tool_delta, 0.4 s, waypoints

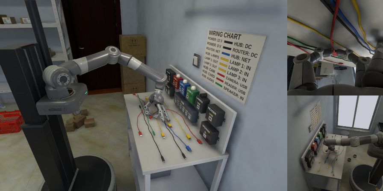R 56 660 968, -26 87 -42, 80 -6 -60, 10, tips 0 -20 158, 30 123 159, 0 13 160, -30 113 166. Camera 671, 0 45 89, 100 1 0

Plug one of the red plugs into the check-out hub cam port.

R480502468501499500490t500511494i500487510m500483490r500487508
